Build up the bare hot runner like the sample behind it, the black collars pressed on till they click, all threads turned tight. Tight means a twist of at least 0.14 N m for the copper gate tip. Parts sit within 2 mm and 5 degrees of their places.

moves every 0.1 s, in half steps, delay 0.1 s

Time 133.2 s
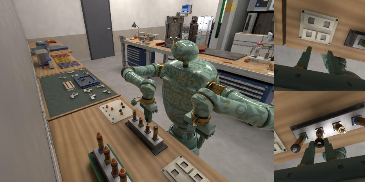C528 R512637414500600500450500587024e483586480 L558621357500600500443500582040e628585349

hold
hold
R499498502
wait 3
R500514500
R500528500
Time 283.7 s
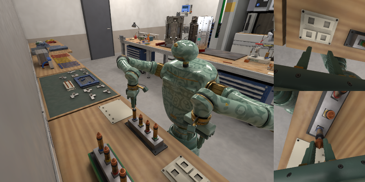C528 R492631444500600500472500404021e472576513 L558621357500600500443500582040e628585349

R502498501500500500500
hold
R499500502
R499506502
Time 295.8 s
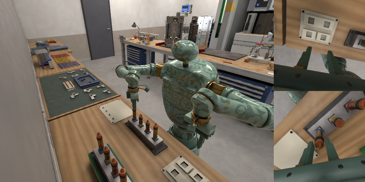C528 R492635443500600500523500403030e469594510 L558621357500600500443500582040e628585349

R502498501500390500500
R502498501500390500500
R502500501499390502500e502514494
R502500501499390502500e500498500
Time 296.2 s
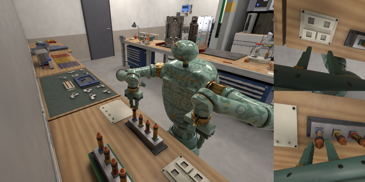C528 R492635443501600500587500450030e469602508 L558621357500600500443500582040e628585349

R502498501499390502500e500494500
R500498500500398500500e500496500
R499500502500436500500
R499500502500476500500
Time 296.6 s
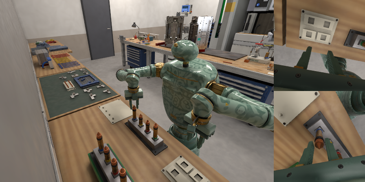C528 R492635443500600500597500524030e469601508 L558621357500600500443500582040e628585349

R502500501
R502498501500502500470
hold
hold
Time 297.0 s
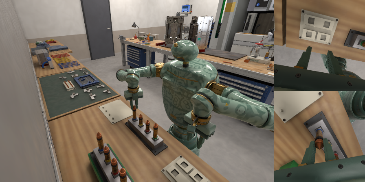C528 R492635443500600500596500528021e469602508 L558622357500600500443500582040e628585349

hold
R502498501500508500500
R502498501500546500500
R500500500500586500500
R500500500500606500500
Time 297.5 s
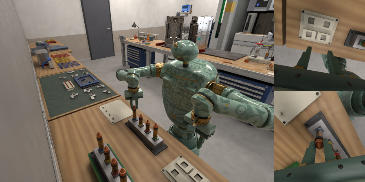C528 R492635443500600500599500513021e469600509 L558621357500600500443500582040e628585349

R500500500500610500500
R500500500500612500500
R500500500500612500500
R500500500500612500500
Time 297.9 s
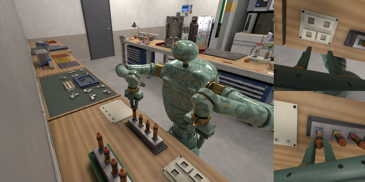C528 R492635443500600500578500437021e469590511 L558621357500600500443500582040e628585349

R499500502500610500500
R499500502498610499500
R500500500498612499500
R500500500500612500500
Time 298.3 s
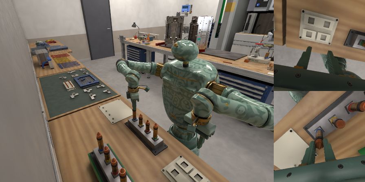C528 R492635443500600500506500400021e470581512 L558622357500600500443500582040e628585349

R500500500500610500500
R500500500500610500500
R499502502500612500500
R499502502500612500500
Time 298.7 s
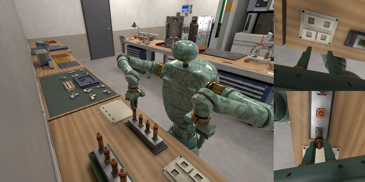C528 R492635443500600500430500428021e473572512 L558621357500600500443500582040e628585349

R499502502500610500500
R499502502500610500500
R501502503500610500500
R501502503500610500500
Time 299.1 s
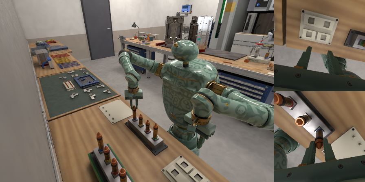C528 R492635443501600500401500514021e479561511 L558621357500600500443500582040e628585349

R500502500500610500500
R500502500500612500500e520472492
R499502502499612502500e508490496
R499502502499610502500e500500500
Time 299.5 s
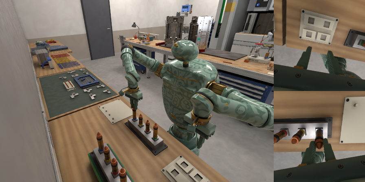C528 R492635443501600500435500576021e482555510 L558621357500600500443500582040e628585349

R501502503500610500500e497504501
R502502501500610500500
R502502501500612500500
R502502501500612500500
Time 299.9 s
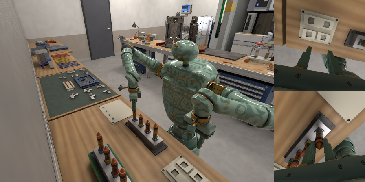C528 R492635443500600500513500599021e484554510 L558621357500600500443500582040e628585349

R499502502500604500510
R499502502500564500508
hold
R502500501499502502500
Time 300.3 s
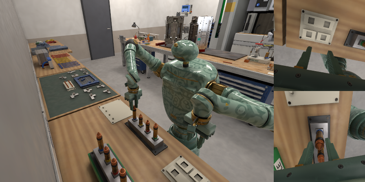C528 R492636443500600500573499568029e490546507 L558622357500600500443500582040e628585349

hold
hold
hold
R502498501500454500500
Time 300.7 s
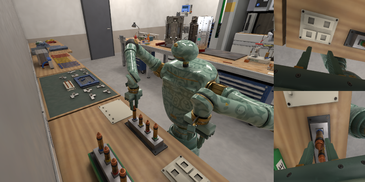C528 R492636443500600500574500567029e491546507 L558621357500600500443500582040e628585349

R502498501500408500500
R500500500500392500500
R500500500502390501500
R500500500502390501500
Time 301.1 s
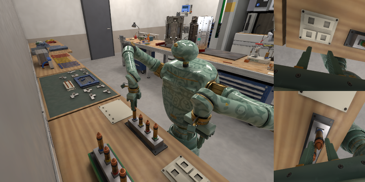C528 R492636443500600500520500598029e483555510 L558621357500600500443500582040e628585349

R502498501500390500500
R502498501500390500500
R500500500500390500500
R500500500502392501500
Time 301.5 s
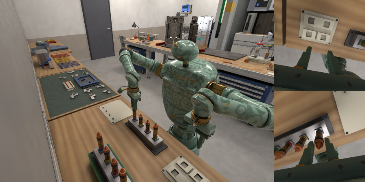C528 R492636443500600500441500581029e477564512 L558621357500600500443500582040e628585349

R500500500502390501500
R502500501500390500500
R502500501500392500500
R502498501500392500500
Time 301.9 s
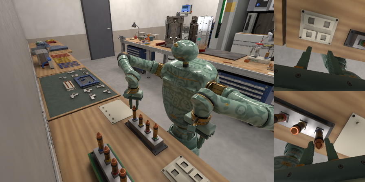C528 R492636443500600500402500522029e473571512 L558621357500600500443500582040e628585349

R503498499500390500500
R500500500500390500500
R500500500501390503500
R502500501501390503500
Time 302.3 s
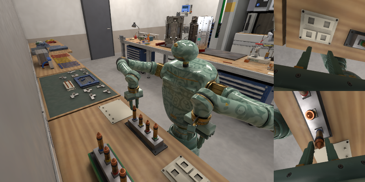C528 R492636443501600500417500444029e471580512 L558621357500600500443500582040e628585349

R502500501500390500500
R502500501500392500500
R502498501500392500500
R502498501500390500500e498546489
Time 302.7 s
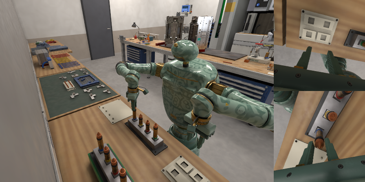C528 R492636443500600500485500401029e469589511 L558621357500600500443500582040e628585349

R500500500499390502500
R500500500499390502500
R502500501501390503500
R502500501500392500500
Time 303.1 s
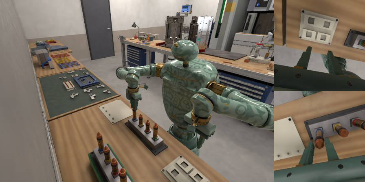C528 R492635443500600500563500422029e469598509 L558621357500600500443500582040e628585349

R502500501500390500500e501512496
R500500500499390502500e500500500
R500498500499398502500e500500500
R502498501500436500500
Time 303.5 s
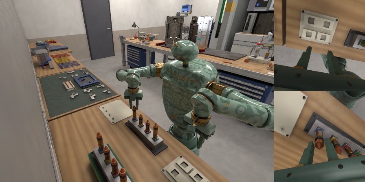C528 R492636443500600500600500492029e469602508 L558621357500600500443500582040e628585349

hold
R500500500500496500500
R502498501500500500471
R502498501
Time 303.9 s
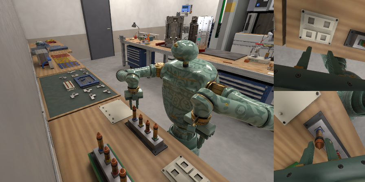C528 R492636443500600500598500521029e469602508 L558621357500600500443500582040e628585349

hold
hold
R500500500500508500500
R500500500500546500500
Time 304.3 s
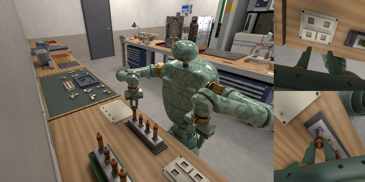C528 R492635443500600500598500521021e469602508 L558621357500600500443500582040e628585349

R502500501500588500500
R501500503500608500500
R499500502500610500500
R500500500501610498500
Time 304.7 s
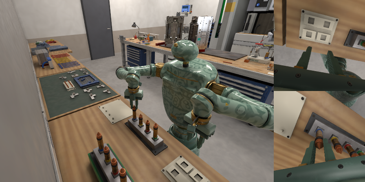C528 R492635443500600500595500467021e469596510 L558621357500600500443500582040e628585349

R500500500500610500500
R500500500500612500500
R499500502500612500500
R499500502500610500500
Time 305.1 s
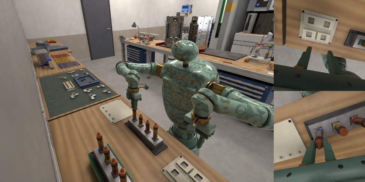C528 R492635443500600500540500408021e470586511 L558621357500600500443500582040e628585349

R499500502498612499500
R500502500500612500500
R500502500500612500500
R500502500500610500500
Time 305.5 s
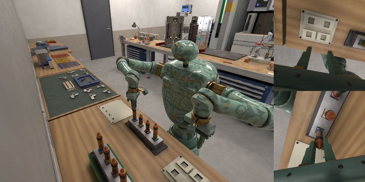C528 R492635443500600500459500409021e472577512 L558621357500600500443500582040e628585349

R499502502500610500500
R499502502500612500500
R499502502500612500500
R499502502500610500500
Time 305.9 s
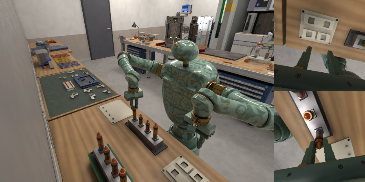C528 R492635443500600500405500469021e475568512 L558621357500600500443500582040e628585349

R499502502500610500500
R500502500500610500500
R500502500500612500500
R499502502500610500500e520472492
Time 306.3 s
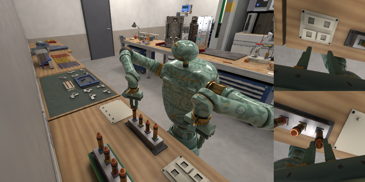C528 R492635443501600500413501550021e480559511 L558621357500600500443500582040e628585349

R501502503499610502500e508490496
R499502502499612502500e501500498
R499502502500612500500e498504499
R500502500500610500500e505494496
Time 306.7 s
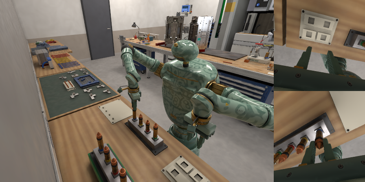C528 R492635443500600500479500598021e482555510 L558621357500600500443500582040e628585349

R502504501500610500500
R502504501500610500500
R500504500500604500510
R499504502500564500508
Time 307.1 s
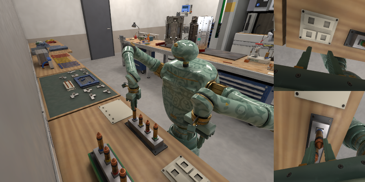C528 R492636443500600500558500582021e486551509 L558621357500600500443500582040e628585349

R499502502499522502500
hold
R503498499500500500500
hold
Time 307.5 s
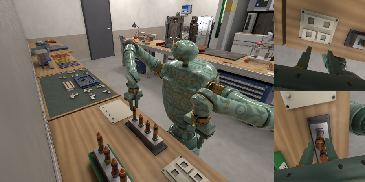C528 R492636443500600500579500562029e489547508 L558621357500600500443500582040e628585349

hold
hold
hold
R502498501500454500500
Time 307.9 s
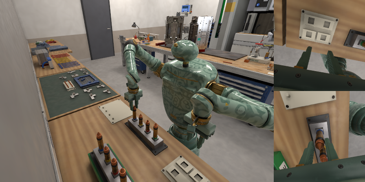C528 R492636443500600500579500561029e489548507 L558621357500600500443500582040e628585349

R502498501500408500500
R499500502500390500500
R499500502500388500500
R502500501500388500500
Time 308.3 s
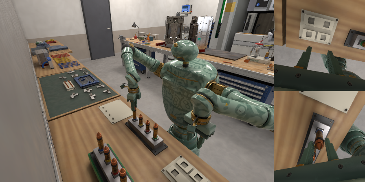C528 R492636443500600500526500597029e484554510 L558621357500600500443500582040e628585349

R502500501499390502500
R502500501500390500500
R500500500502390501500
R500498500502390501500
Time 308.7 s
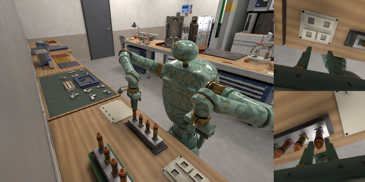C528 R492636443500600500446500584029e477564512 L558621357500600500443500582040e628585349

R503498499500390500500
R502500501500390500500
R500500500500390500500
R502500501500390500500
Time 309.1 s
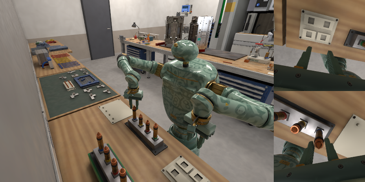C528 R492636443500600500402500518029e473573512 L558621357500600500443500582040e628585349

R502500501499390502500
R502500501499390502500
R500498500502388501500
R500498500502390501500
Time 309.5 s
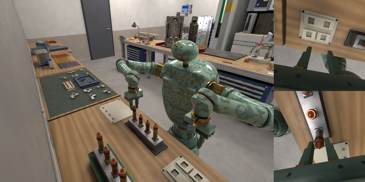C528 R492636443500600500421500439029e470582512 L558621357500600500443500582040e628585349

R502500501500390500500
R502500501500390500500
R502500501499390502500
R500500500499390502500e498546492
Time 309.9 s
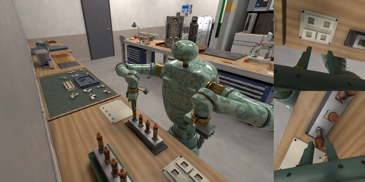C528 R492636443500600500491500400029e469590511 L558621357500600500443500582040e628585349

R502500501500390500500
R502498501500390500500
R502498501499390502500
R500500500499390502500e501524491
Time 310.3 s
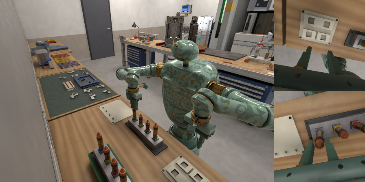C528 R492636443500600500567500426029e469599509 L558621357500600500443500582040e628585349

R500500500502390501500e501508496
R500498500502390501500e501498496
R502498501499396502500e500498500
R502500501500434500500
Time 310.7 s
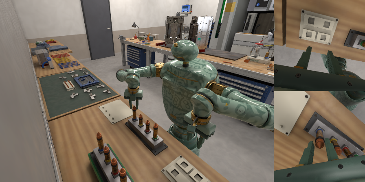C528 R492636443500600500600500499029e469602508 L558622357500600500443500582040e628585349

R500498500500476500500
hold
R502500501500502500471
hold
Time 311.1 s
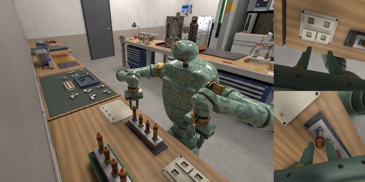C528 R492636443500600500598500519029e469602508 L558621357500600500443500582040e628585349

hold
hold
R502500501500508500500
R502500501500546500500
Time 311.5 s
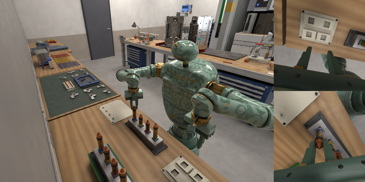C528 R492636443500600500598500517021e469602508 L558621357500600500443500582040e628585349

R500500500500586500500
R500500500498606499500
R499500502498610499500
R499500502500610500500
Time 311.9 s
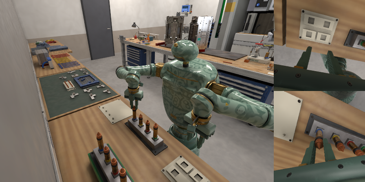C528 R492636443500600500590500456021e469596510 L558621357500600500443500582040e628585349

R500500500500610500500
R500500500500610500500
R500500500498610499500e504466508
R499500502498610499500
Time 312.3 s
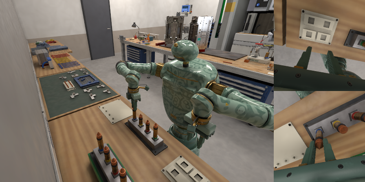C528 R492636443500600500528500404021e470586511 L558621357500600500443500582040e628585349

R500500500500608500500
R500500500500610500500
R500500500500610500500
R499500502498610499500
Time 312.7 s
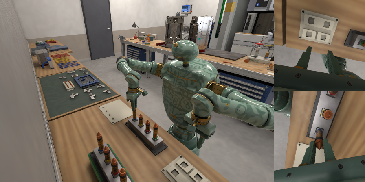C528 R492636443500600500449500414021e471578512 L558621357500600500443500582040e628585349

R499502502500610500500
R500502500500610500500
R500502500500610500500
R499502502500610500500
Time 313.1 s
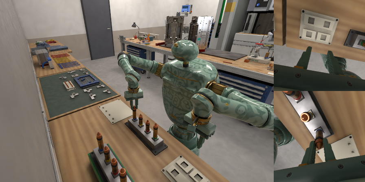C528 R492636443500600500402500479021e474569512 L558621357500600500443500582040e628585349

R499502502500610500500
R499502502500610500500
R499502502500610500500
R499502502501610503500e523466492
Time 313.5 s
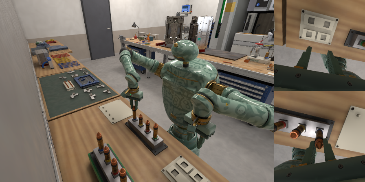C528 R492636443501600500418501557021e479560511 L558621357500600500443500582040e628585349

R499502502501610503500e517476493
R499502502500608500500e507490497
R499502502500610500500e504496498
R499502502500610500500e505494496
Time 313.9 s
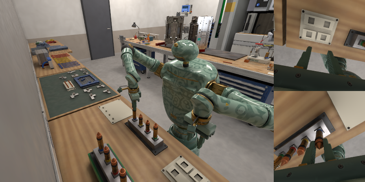C528 R492636443501600500486500599021e482555510 L558621357500600500443500582040e628585349

R502502501500610500500e512486494
R502502501500612500500
R502502501500606500500
R502502501500566500500
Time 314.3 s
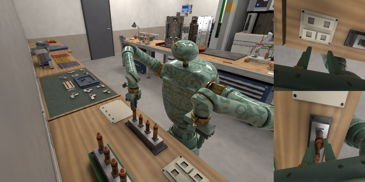C528 R492636443500600500569500572021e487549508 L558621357500600500443500582040e628585349

R500500500500526500500
hold
hold
R500500500499500502510
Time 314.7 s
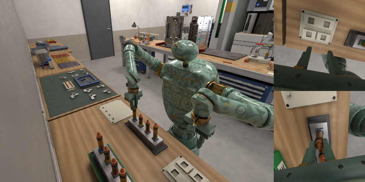C528 R492636443501600500577499564021e488548508 L558621357500600500443500582040e628585349

R500500500499500502509
hold
R502500501
R502496501
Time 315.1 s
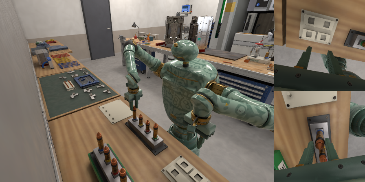C528 R492636443500600500577500564030e489548508 L558621357500600500443500582040e628585349

R502476501
R501450503500498500511
R494428513500494500500
R485422529500490500500
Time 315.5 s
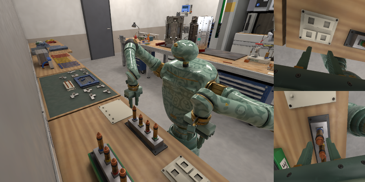C528 R492629444500600500576500565041e490546509 L558621357500600500443500582040e628585349

R468448560500482500500e484506576
R452480586500476500500e463534599
R443500599501472498500e460548606
R442504601503470499500e465558607
